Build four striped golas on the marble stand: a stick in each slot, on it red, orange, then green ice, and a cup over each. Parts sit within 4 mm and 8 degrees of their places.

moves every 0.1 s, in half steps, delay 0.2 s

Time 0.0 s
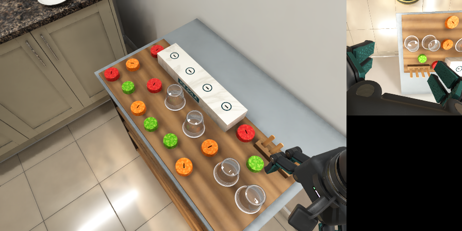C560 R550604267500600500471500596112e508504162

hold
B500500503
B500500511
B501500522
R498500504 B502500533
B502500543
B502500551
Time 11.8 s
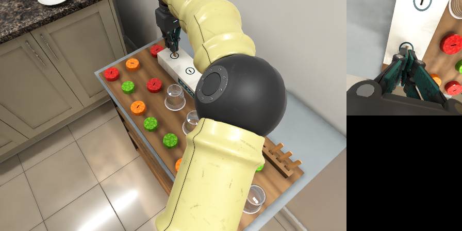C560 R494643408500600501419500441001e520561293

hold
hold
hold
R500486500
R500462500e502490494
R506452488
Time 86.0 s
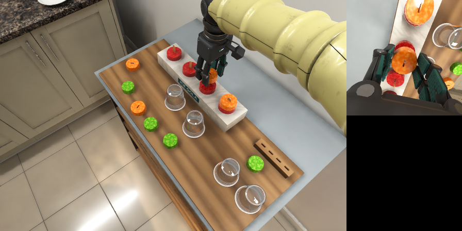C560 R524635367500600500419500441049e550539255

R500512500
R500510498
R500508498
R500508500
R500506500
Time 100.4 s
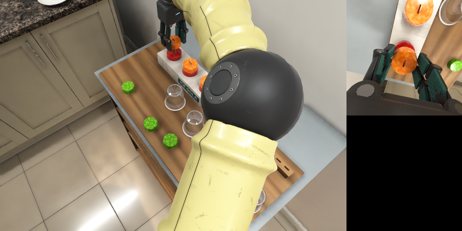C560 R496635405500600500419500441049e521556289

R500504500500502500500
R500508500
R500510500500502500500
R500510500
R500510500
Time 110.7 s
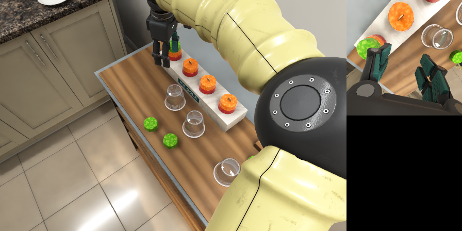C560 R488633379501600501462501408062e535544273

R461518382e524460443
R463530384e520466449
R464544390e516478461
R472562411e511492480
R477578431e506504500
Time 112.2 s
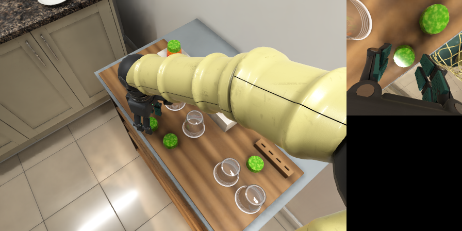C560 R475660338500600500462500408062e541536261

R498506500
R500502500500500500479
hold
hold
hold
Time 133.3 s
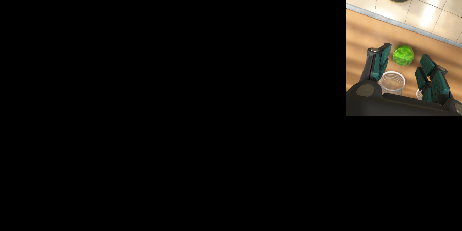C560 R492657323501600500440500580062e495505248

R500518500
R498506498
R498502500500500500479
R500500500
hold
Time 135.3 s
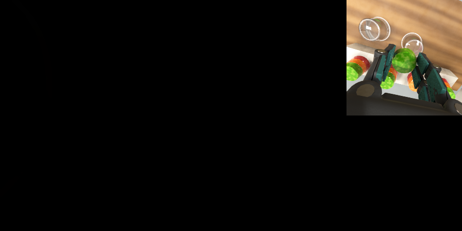C560 R504631365500600499441501581046e502515261

R526506593e507560564
R518518561
R509524530
R504516510
hold
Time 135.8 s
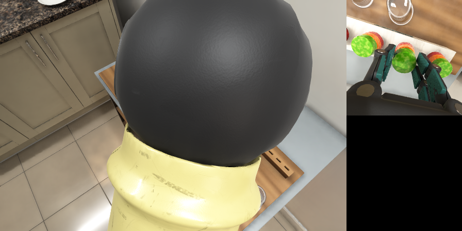C560 R510634385500600499441501581046e504529275

hold
hold
R500506500
R500514500
R498514500500496500500
R498510500500486500500
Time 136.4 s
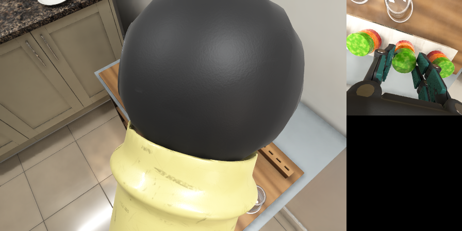C560 R510635386500600500441500581046e504530276

R500506498500476500500
R500506498500466500500
R500504500500460500500
R500504500500458500500
R498506500498458500500
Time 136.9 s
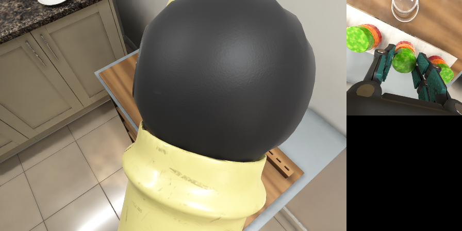C560 R510637386501600500425500566046e508530276

R500506500498458500500
R500504500500456500500
R500504500500456502500
R498504500500458502500
R500506500500458500500
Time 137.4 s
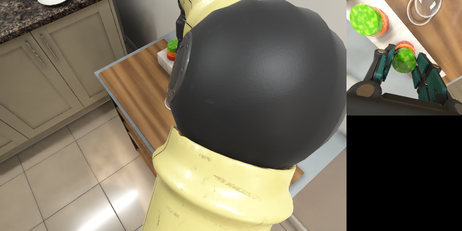C560 R510637386501600500405501532046e515533275

R498506500498458500500
R498504500498458500500
R500504500500458500500
R500504498500458500500
R500504498500456500500
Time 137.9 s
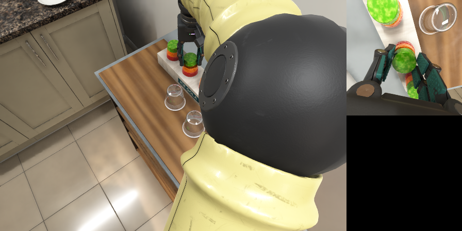C560 R510637386501600500400501493046e520535274

R498504500500458500500
R500504500498458500500
R498506500498458500500
R500504500500458502500
R500504500500458502500
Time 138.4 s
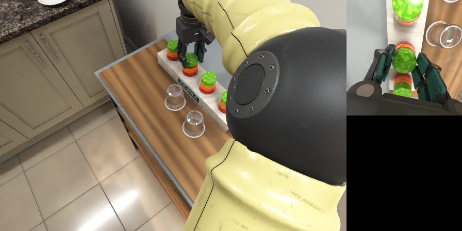C560 R510637386501600500411501454046e525538274

R500504500500456500500
R498504500500456500500
R498504500498458500500
R500504500498458500500
R500504500500458500500
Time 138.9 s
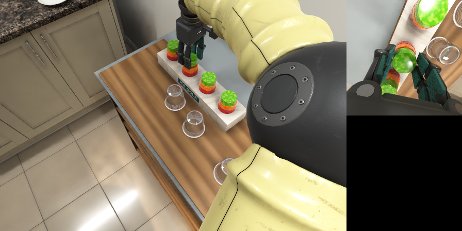C560 R510637386500600500436500423046e530541274

R500502500500458500500
R498502498500458500500
R500504500500460500500
R500504500500458500500
R498502500500458500500
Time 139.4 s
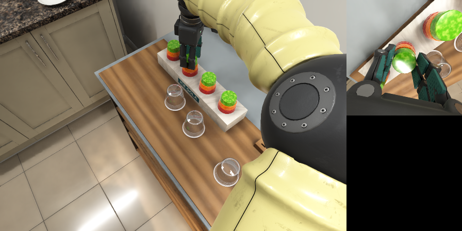C560 R510638386501600500471500404046e534544274

R500500500500508500500
hold
R498500500500510500504
hold
hold
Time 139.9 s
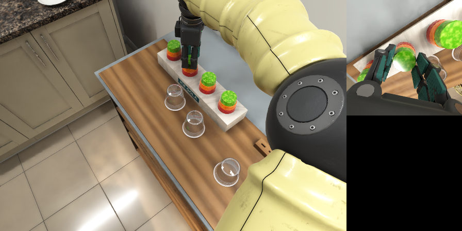C560 R510638386500600500479500402045e534544274

R500500500500514500500
R500500500500526500500
R498502500500520500500
R500504500500508500513
hold
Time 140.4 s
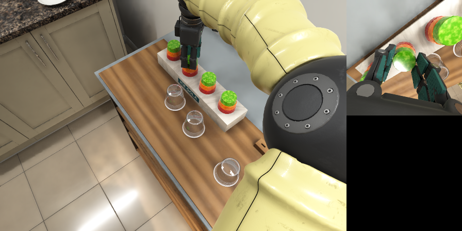C560 R510638386500600500468500405045e533543274

hold
hold
R498496498
R498478498
R500460492500500500508
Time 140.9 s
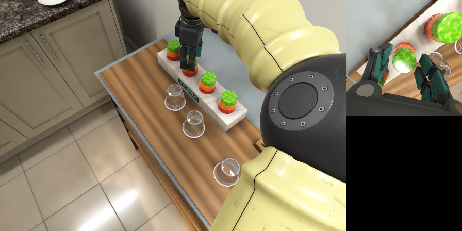C560 R510638386500600500466500406058e533543274

R500462462e518472463
R501476426500500500514
R504490396
R503498378
R499504372e542454408
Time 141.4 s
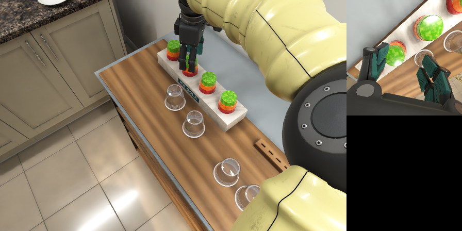C560 R511631375500600501466501406074e538534261

R501510374
R503526380
R500538396
R499542432
R499540470
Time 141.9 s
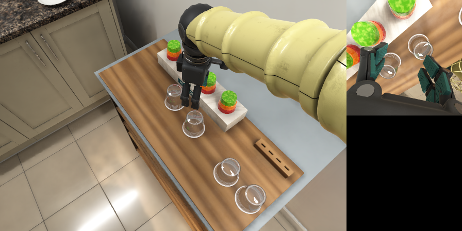C560 R511635341500600501466501406074e547523238

R500528492
hold
hold
hold
R502514502e508512506
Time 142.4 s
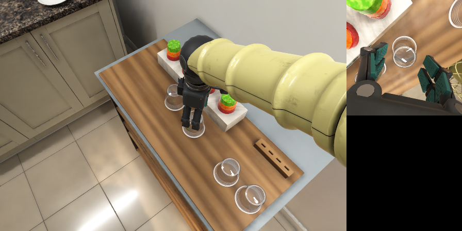C560 R511642335500600500466500406074e548524238

R502528502
R502530500
R500524500
R498514500
hold
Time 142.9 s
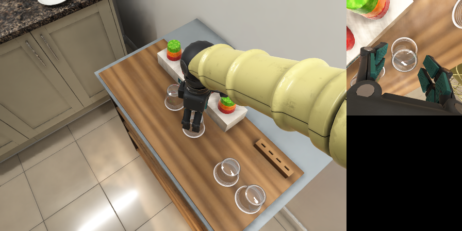C560 R512647335500600500466500406074e549526240

hold
R498500498500500500484
R498500500
hold
hold
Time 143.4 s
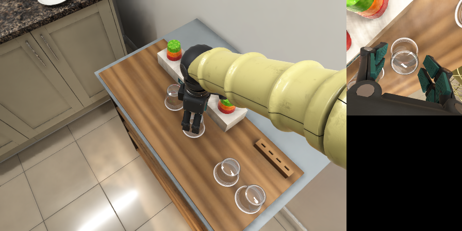C560 R512649335500600500466500406067e549526241

hold
R500508500
R500518500
R500522500
R500518500
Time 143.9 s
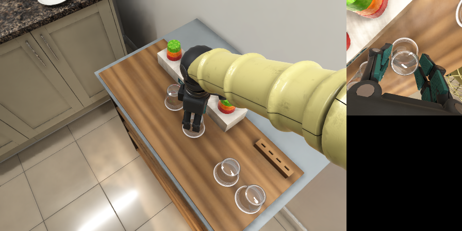C560 R512651335500600500466500406058e549527242

R500512498
R498510498
R498510500
R500510500
hold
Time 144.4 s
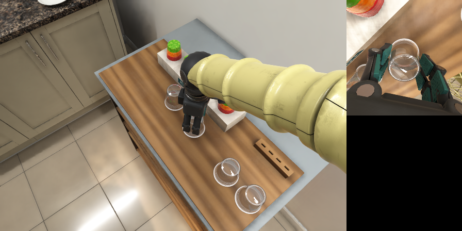C560 R512654335500600500466500406060e549528243

hold
hold
R498480502
R500452504
R502420508e505482468
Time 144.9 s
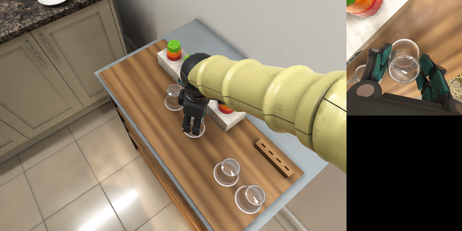C560 R512653335500600500466500406059e549528243

R505400516
R515396537
R522406555
R529428577
R536454594e490526552
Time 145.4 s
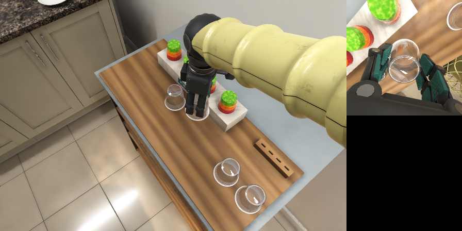C560 R515628343500600500466500406059e548523237

R538480600
R536500592500500500500
R523516563
R513524533
R506516510
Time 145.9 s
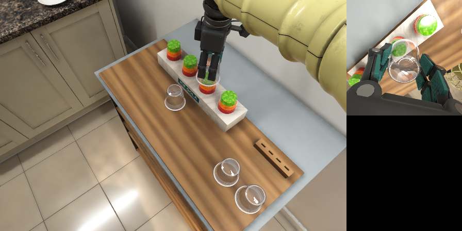C560 R523623365499600499466499406059e545531252

hold
R498502500
hold
hold
hold
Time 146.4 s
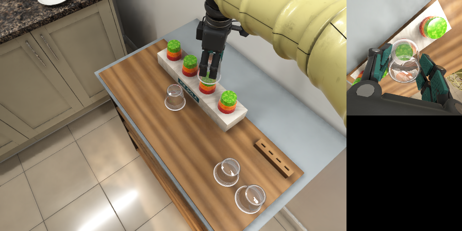C560 R524625367500600500466500406059e545532254

hold
R500524500
R502550500
R502566500e513524517
R500562500
R498544498
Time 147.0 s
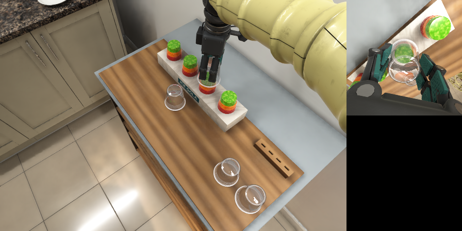C560 R524633367500600500466500406059e546535256

R498524498
R498508500
R500502500500500500515
hold
hold
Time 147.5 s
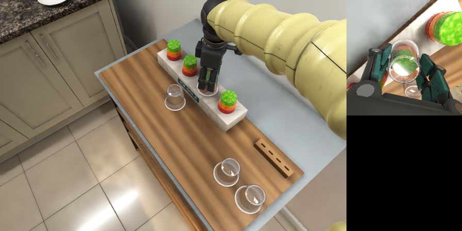C560 R524641367500600500466500406059e547538258

hold
R498496500
R500472500
R500448498
R503440484
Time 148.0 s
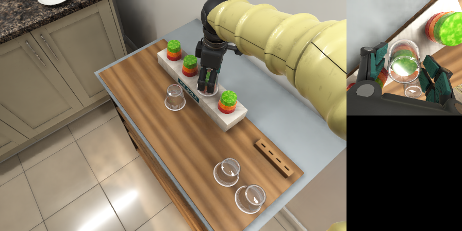C560 R524640367500600500466500406074e546537257

R508450462
R519472425e531472427
R528490391e546474402
R533498373e548474390
R531500369e547478384
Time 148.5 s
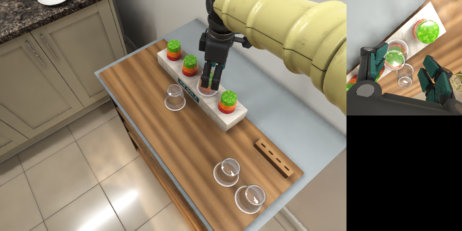C560 R527629355500600500466500406074e552529241

R529502369
R531506369
R533508371
R533510369e541510376
R531512369
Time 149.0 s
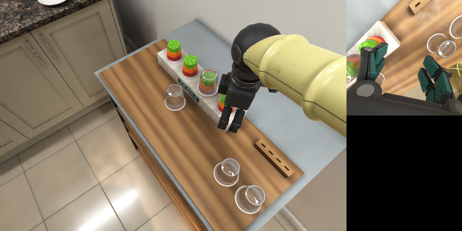C560 R537630319500600501466501406074e563525208

R531518371
R529528377
R527538389e532542393
R519544427
R509544464
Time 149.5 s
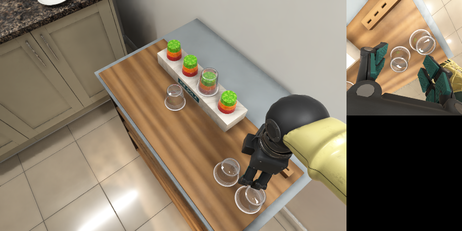C560 R545635285500600501466501406074e573533174

R500528490
hold
R498498498
hold
hold
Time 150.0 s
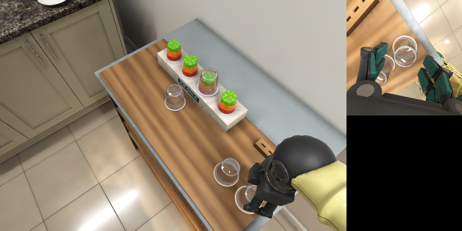C560 R547642278500600500466500406074e575535171

hold
R498498502
hold
hold
hold
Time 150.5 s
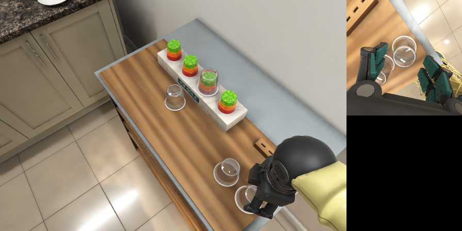C560 R547642278500600500466500406074e575535172

hold
R500514500
R502528500
R502530500
R500524498
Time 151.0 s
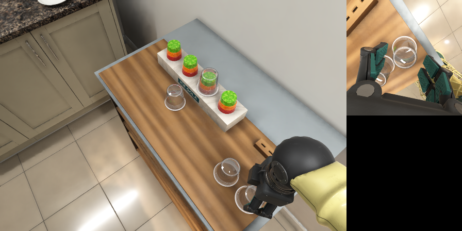C560 R548645278500600500466500406074e575536173

R498514498
hold
hold
R500498500500500500485
hold
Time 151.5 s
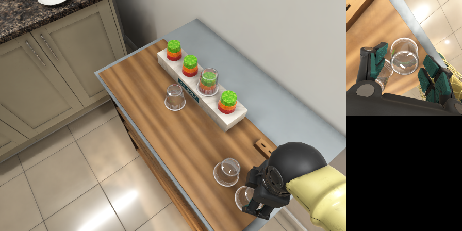C560 R548649277500600500466500406074e576536174

R498500500
hold
hold
R500510502
R500518502e510512506
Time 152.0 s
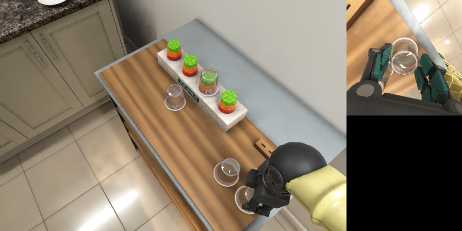C560 R548649277500600500466500406059e576536174

R498520500e510512504
R500516498e506506506
R500512500e504502506
R498510502e502502504
R498510500e500502504
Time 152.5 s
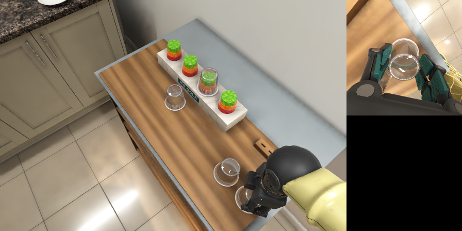C560 R548653277500600500466500406059e578538176

R500510500e502502504
Re502500502
hold
hold
R498476500
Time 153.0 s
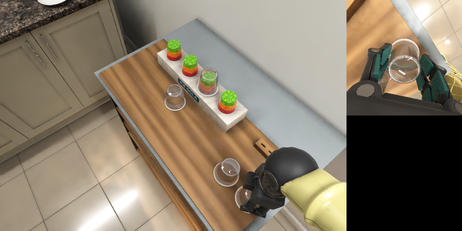C560 R548655278500600500466500406060e578538177

R498446504
R497412516e483480475
R495394530500500500500e479474487
R492398558e473464521
R489410584e470458559
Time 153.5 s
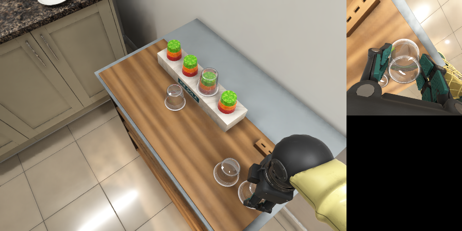C560 R547638281500600500466500406060e574534173

R486434606e470460591
R483456617e470468607
R483478623e471480617
R483490627e471490623
R483498627e471498621
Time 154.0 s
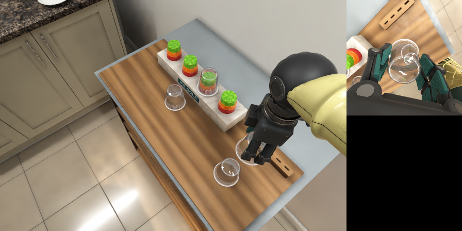C560 R544622308500600499466499406059e565525197

R483502627e469506619
R483506623e469514615
R483510611e472518603
R487516580
R494520546
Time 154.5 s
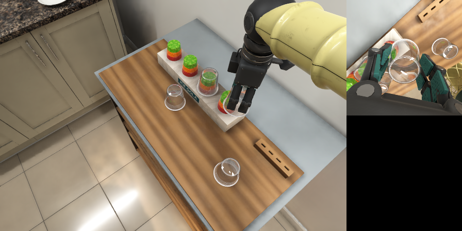C560 R539622341500600499466499406059e557527229

R497514518
hold
hold
hold
hold
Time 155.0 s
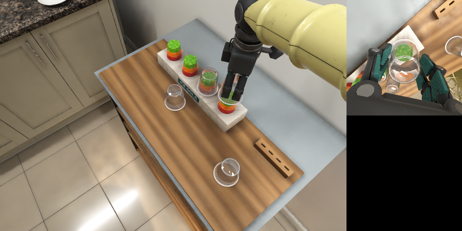C560 R538625347500600500467500406059e555529235

hold
R500500500
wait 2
R500524498
R500550498
R500566500
R500564502
R500546500
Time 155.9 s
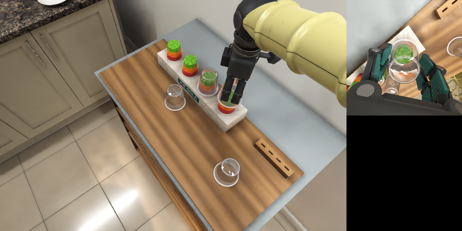C560 R539632347500600500467500406059e556531237

R498524498
R498508500e506508500
R498502500500500500514
R500500500
hold
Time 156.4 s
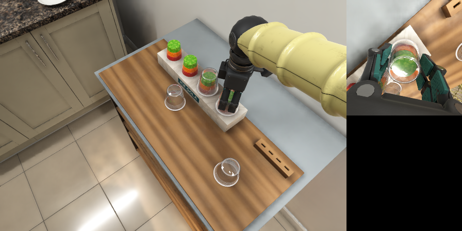C560 R538641347500600500466500406060e558534239

hold
R498496500
R500476500
R500454498
R498442490
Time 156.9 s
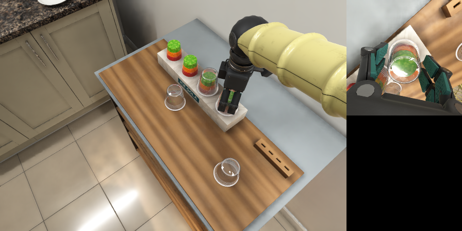C560 R539641347500600500466500406074e557533239

R497444476
R494466444
R490488412500500500500e521478421
R488500389e526482405
R489506381e524484401
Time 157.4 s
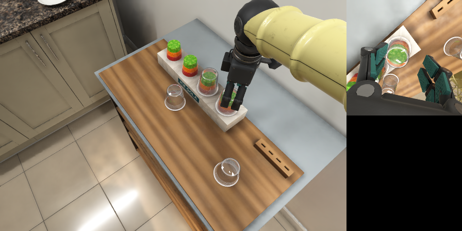C560 R538629338500600500466500406073e559527225

R489514379e522488401
R489520383e520494405
R488534391e519504417
R490546408e518508439
R494548444
